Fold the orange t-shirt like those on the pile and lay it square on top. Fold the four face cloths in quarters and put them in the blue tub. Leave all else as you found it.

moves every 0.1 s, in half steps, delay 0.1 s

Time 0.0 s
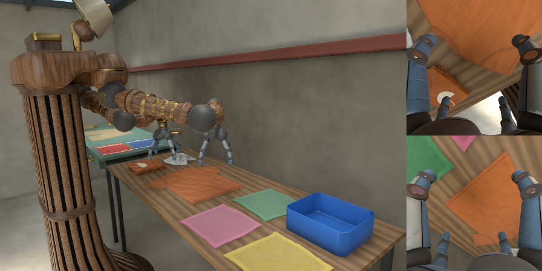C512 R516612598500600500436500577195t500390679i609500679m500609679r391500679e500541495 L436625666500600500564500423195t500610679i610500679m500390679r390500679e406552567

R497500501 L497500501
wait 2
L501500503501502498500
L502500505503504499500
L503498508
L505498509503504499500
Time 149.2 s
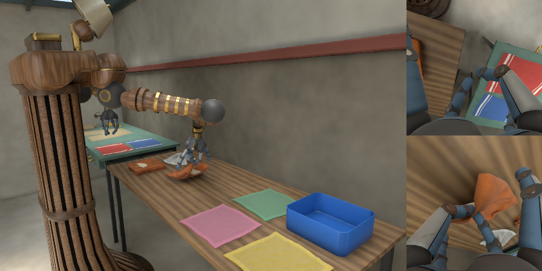C512 R484635647486597519442476578000t500489677i616500677m500507674r384500677e512541534 L318605762500600500401500489016t500518679i646500657m500482679r354500658e243488707

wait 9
R499498497
R496490503
R493482505
R490474511
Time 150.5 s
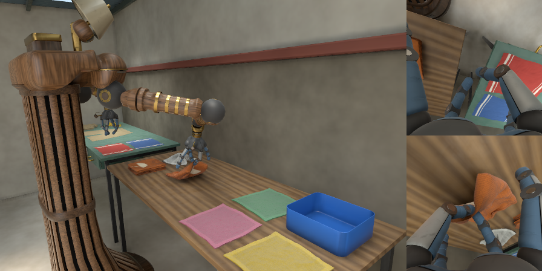C512 R483633647486597519442476578000t500489677i616500677m500507674r384500677e512541534 L318605762500600500401500489016t500518679i646500657m500482679r354500658e243488707

R489470513
R488466516
R487462518
R484460519e506474521
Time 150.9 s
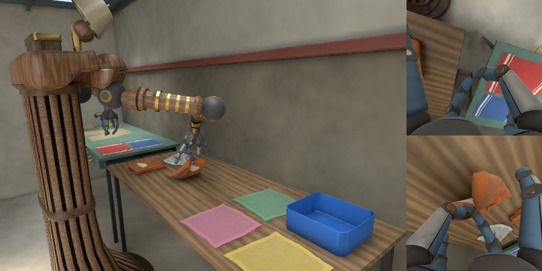C512 R481626651486597519442476578000t500489677i616500677m500507674r384500677e512538537 L318605762500600500401500489016t500518679i646500657m500482679r354500658e243488707

R481458520e505474527
R480456523e504474533
R478454527498498499500
R476452531496496498500
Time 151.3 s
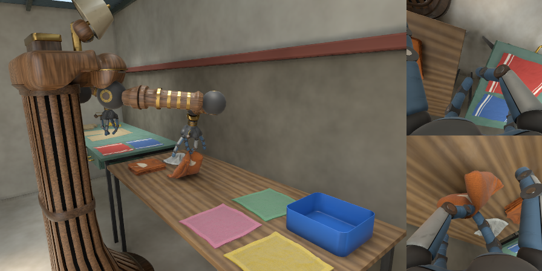C512 R477617656486597519442477578000t500489677i616500677m500507674r384500677e514533543 L318605762500600500401500489016t500518679i646500657m500482679r354500658e243488707

R474452534496496498500
R474452536497496496500
R473454533495496496500e498466555
R473458532495494496500e497464556
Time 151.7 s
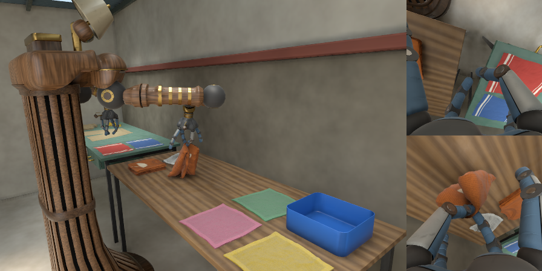C512 R471606664488598516439480577000t500489677i616500677m500507674r384500677e514526553 L318605762500600500401500489016t500518679i646500657m500482679r354500658e243488707

R476462531496490498500e493468555
R477466529496486498500
R481466526497482496500
R481476522497480496500
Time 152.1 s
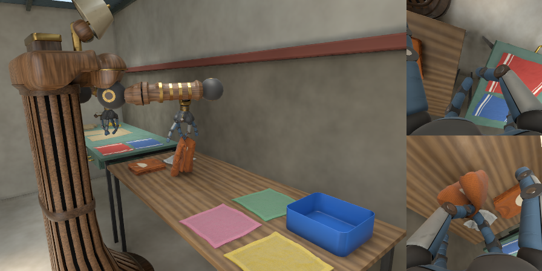C512 R466598671489599511432484572000t500489677i616500677m500507674r384500677e512519565 L318604762500600500401500489016t500518679i646500657m500482679r354500658e243488707

R483474521497480496500
R484476519497480496500
R485480517499482497500
R486484515499484497500
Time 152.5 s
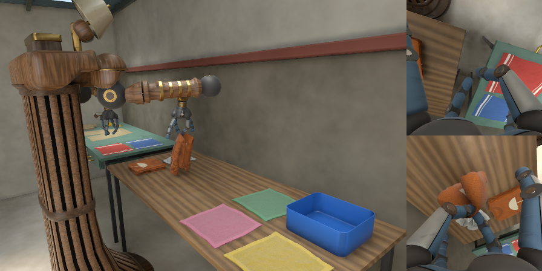C512 R463592676490599507422488561000t500489677i616500677m500507674r384500677e510516574 L318605762500600500401500489016t500518679i646500657m500482679r354500658e243488707

R489484513499486497500
R490488511499486497500
R491490509499488497500e492484521
R492494507499490497500
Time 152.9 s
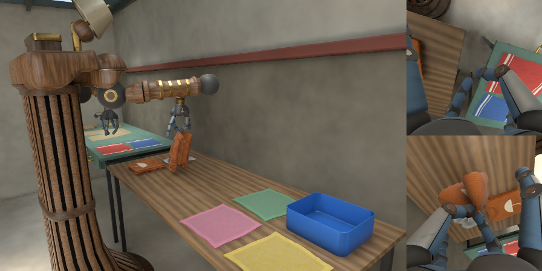C512 R460589679491599505415490552000t500489677i616500677m500507674r384500677e509514579 L318605762500600500401500489016t500518679i646500657m500482679r354500658e243488707

R494494504499492497500
R497496501498494499500
hold
hold
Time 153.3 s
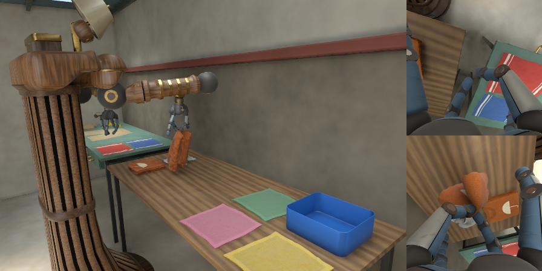C512 R459588680492600504412491548000t500489677i616500677m500507674r384500677e507512583 L318605762500600500401500489016t500518679i646500657m500482679r354500658e243488707

hold
hold
hold
hold
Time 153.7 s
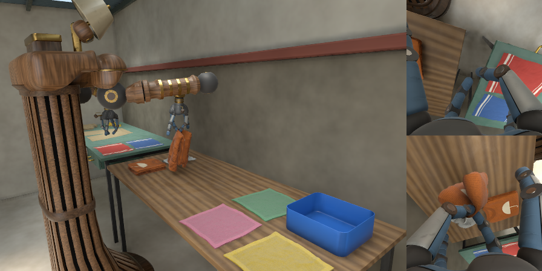C512 R459588680492600504413491548000t500489677i616500677m500507674r384500677e507512583 L318605762500600500401500489016t500518679i646500657m500482679r354500658e243488707

hold
hold
hold
hold
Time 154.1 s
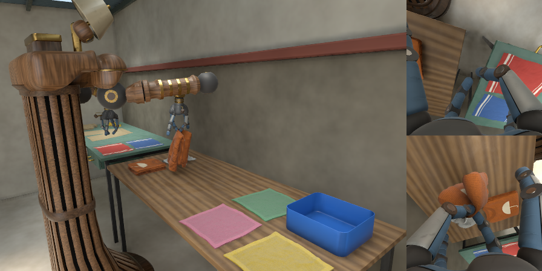C512 R459588680492600504413491548000t500489677i616500677m500507674r384500677e507512583 L318605762500600500401500489016t500518679i646500657m500482679r354500658e243488707

hold
R496498503501496498500
R492496507501492498500
R489492513501490498500
R489492514501488498500
R488490516499486497500
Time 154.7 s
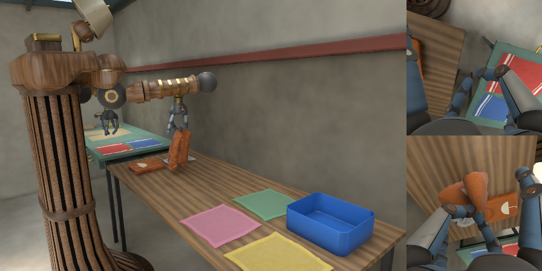C512 R458587682493600504410492543000t500489677i616500677m500507674r384500677e506511585 L318605762500600500401500489016t500518679i646500657m500482679r354500658e243488707

R484490519499484497500
R485490522501484498500
R484490523501482498500
R483490525499482497500e482488536
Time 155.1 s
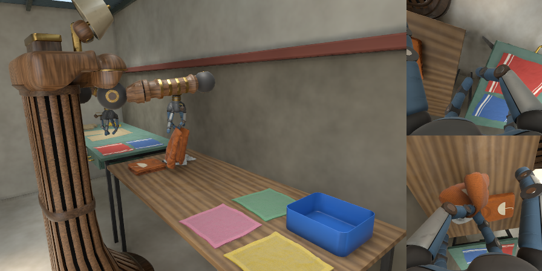C512 R455585687494600502406494533000t500489677i616500677m500507674r384500677e504511591 L318605762500600500401500489016t500518679i646500657m500482679r354500658e243488707

R482488527500480496500
R482488529500478496500
R481492531499478497500
R481492531501478498500
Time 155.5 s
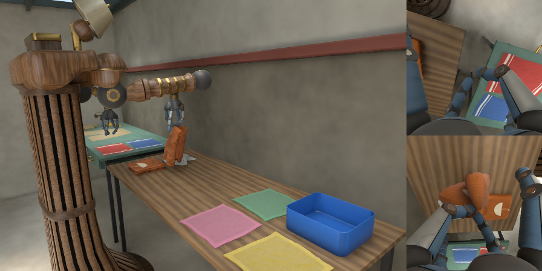C512 R451583693496600501402496518000t500489677i616500677m500507674r384500677e500509599 L318605762500600500401500489016t500518679i646500657m500482679r354500658e243488707

R480492532502478496500
R479492534500478496500e471488541
R478494536500476496500
R480498537502476496500
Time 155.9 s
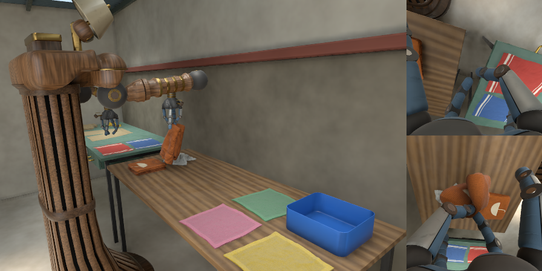C512 R447581701498600500400498501000t500489677i616500677m500507674r384500677e494508608 L318605762500600500401500489016t500518679i646500657m500482679r354500658e243488707

R482500538501476498500
R481500540501476498500
R479500543503476499500e466500543
R478500545503476499500
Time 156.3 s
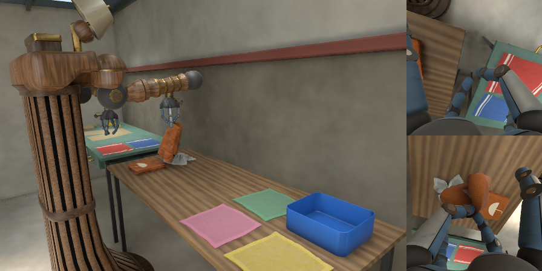C512 R443581710500600499402500482000t500489677i616500677m500507674r384500677e488509617 L318605762500600500401500489016t500518679i646500657m500482679r354500658e243488707

R480500546502476501500
R481500544500476500500
R481500544501478498500
R482500542503478499500e462502537
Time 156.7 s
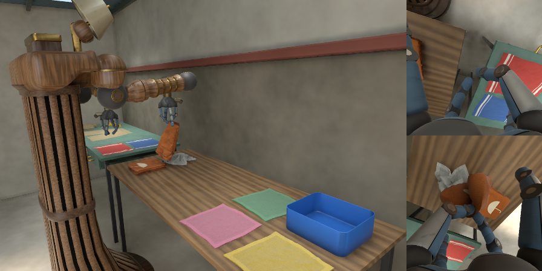C512 R438581721499600499407499464000t500489677i616500677m500507674r384500677e480510625 L318605762500600500401500489016t500518679i646500657m500482679r354500658e243488707

R483502539503478499500e465502532
R485502535503478499500e465504532
R486502533502480501500e466504528
R488500530502482501500
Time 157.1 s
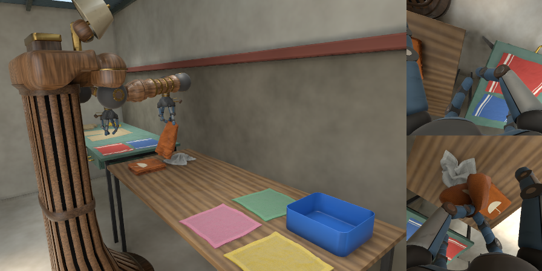C512 R435581730500600499414500449000t500489677i616500677m500507674r384500677e471511633 L318605762500600500401500489016t500518679i646500657m500482679r354500658e243488707

R490502524503482499500
R492502521502484496500
R492502516502488496500
R492514512505492494500
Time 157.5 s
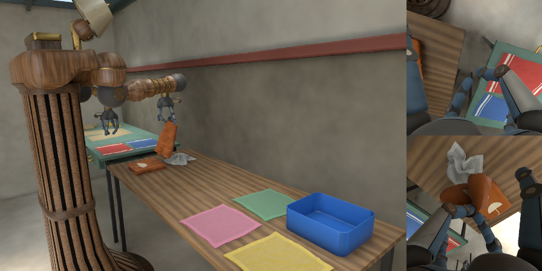C512 R432582737500600500422500438000t500489677i616500677m500507674r384500677e465512638 L318605762500600500401500489016t500518679i646500657m500482679r354500658e243488707

R496528509508498493500
R497534505508500493500
R496530505506500492500
R497518501
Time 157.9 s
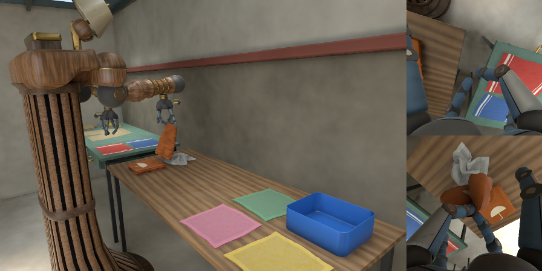C512 R431587740505600504424506435000t500489677i616500677m500507674r384500677e463514639 L318605762500600500401500489016t500518679i646500657m500482679r354500658e243488707

R498506499503500499500
hold
R500498496
hold
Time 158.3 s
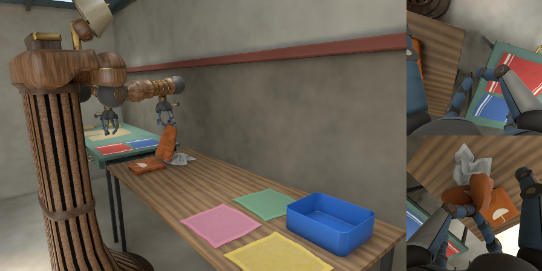C512 R431589740507600505424509435000t500489677i616500677m500507674r384500677e463515639 L318605762500600500401500489016t500518679i646500657m500482679r354500658e243488707

hold
hold
hold
hold
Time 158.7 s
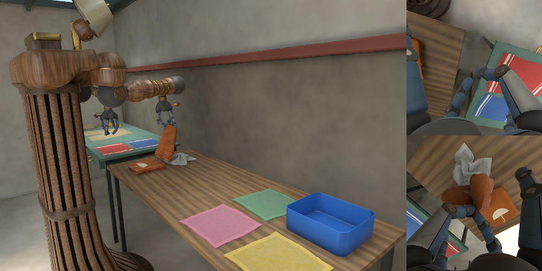C512 R431589740507600505424509435000t500489677i616500677m500507674r384500677e463515639 L318605762500600500401500489016t500518679i646500657m500482679r354500658e243488707

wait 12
L502500496501506498500t500503500m500497500
L504500497502512496500
L505500498502514496500t500505500m500495500
L504500500503516495500t500502500m500497500
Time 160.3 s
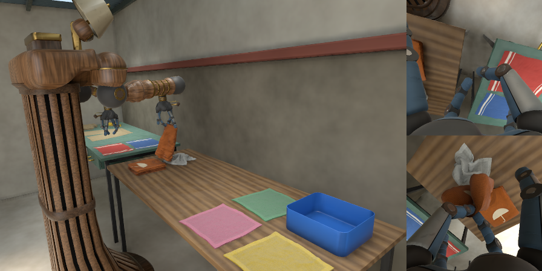C512 R431589740507600505424509435000t500489677i616500677m500507674r384500677e463515639 L319605762502600500400502495021t500520679i646500657m500480679r354500658e242488707

L504498500501520494500t500505500m500494500
L505498498501522494500t500502500m500497500
L507500499504524493500t500506500m500494500e495508493
Re495494502 L509502500504526491500t500503500m500497500e498498495
